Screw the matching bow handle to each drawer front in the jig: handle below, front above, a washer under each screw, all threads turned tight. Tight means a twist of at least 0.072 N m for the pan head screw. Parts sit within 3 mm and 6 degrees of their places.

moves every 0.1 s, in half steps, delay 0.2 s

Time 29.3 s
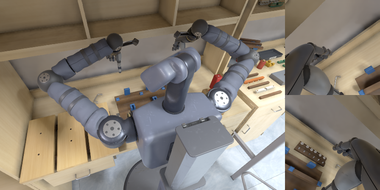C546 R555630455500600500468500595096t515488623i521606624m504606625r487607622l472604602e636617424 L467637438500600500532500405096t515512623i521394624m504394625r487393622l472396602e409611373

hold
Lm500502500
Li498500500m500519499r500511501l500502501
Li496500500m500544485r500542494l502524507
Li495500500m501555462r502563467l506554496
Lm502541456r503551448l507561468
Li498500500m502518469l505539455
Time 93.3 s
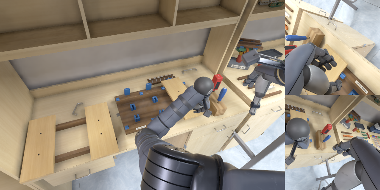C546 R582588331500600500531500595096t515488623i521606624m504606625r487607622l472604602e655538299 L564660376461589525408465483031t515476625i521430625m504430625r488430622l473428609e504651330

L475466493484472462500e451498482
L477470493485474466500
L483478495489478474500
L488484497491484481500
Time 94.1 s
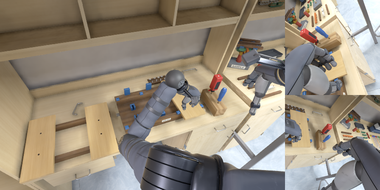C546 R582588331500600500531500595096t515488623i521606624m504606625r487607622l472604602e655538299 L557649372500600500411500455031t515476625i521430625m504430625r488430622l473428609e490651324

hold
hold
L502502501
hold
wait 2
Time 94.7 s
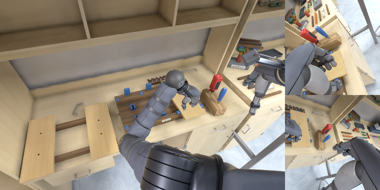C546 R582588331500600500531500595096t515488623i521606624m504606625r487607622l472604602e655538299 L557649373500600500411500455031t515476625i521430625m504430625r488430622l473428609e490652324

B501500502
B506500509
B512500520
L499502502 B518501532
R498502508 B524501542
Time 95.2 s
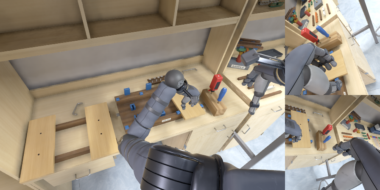C546 R581588332500600500529500596096t515488623i521606624m504606625r487607622l472604602e654538300 L556649373500600500412500453031t515476625i521430625m504430625r488430622l473428609e490652324

L497502503 B529501550
L497502503 B534502557
L498500501 B538502566
B542503571
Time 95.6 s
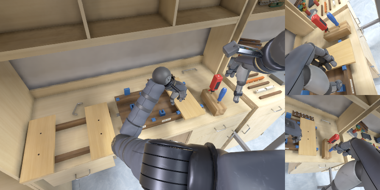C546 R570588347500600500514500599096t515488623i521606624m504606625r487607622l472604602e647538327 L539649383500600500420500440031t515476625i521430625m504430625r488430622l473428609e480652324

B545503575
L498502501 B547503579
B548504581
B548504582
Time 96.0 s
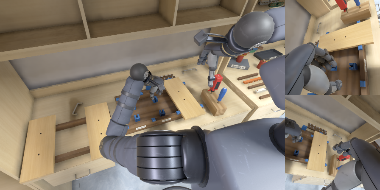C546 R551588364500600500492500600096t515488623i521606624m504606625r487607622l472604602e630537362 L512649393500600500435500424031t515476625i521430625m504430625r488430622l473428609e468652322

R497500497 B547504580
B546504577
B544503574
B541503567
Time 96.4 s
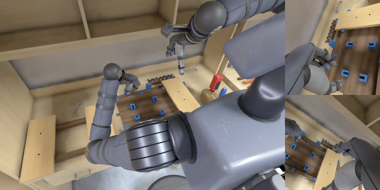C546 R529588376500600500471500596096t515488623i521606624m504606625r487607622l472604602e611538387 L485649396500600500453500412031t515476625i521430625m504430625r488430622l473428609e459652318

B537503562
B533502556
B528502546
B523501537
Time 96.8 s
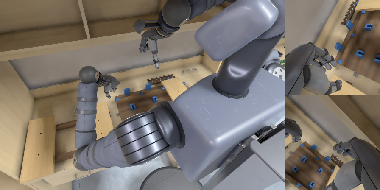C546 R506588383500600500453500588096t515488623i521606624m504606625r487607622l472604602e583538411 L460649394500600500471500404031t515476625i521430625m504430625r488430622l473428609e449652312

R504498499 L504498499 B517501527
B510501517
B504501510
L504496499 B500501514
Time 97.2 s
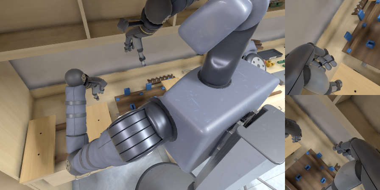C546 R494588385500600500444500583096t515488623i521606624m504606625r487607622l472604602e566538422 L447649391500600500481500402031t515476625i521430625m504430625r488430622l473428609e444652308

L502498499 B499501529
L499500498 B500501545
B500501549
B500501540
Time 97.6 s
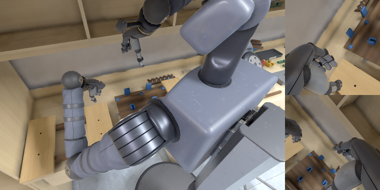C546 R491588382500600500440500580096t515488623i521606624m504606625r487607622l472604602e561538423 L444649385500600500486500401031t515476625i521430625m504430625r488430622l473428609e444652304

B500501521
hold
L507498504
R505500506
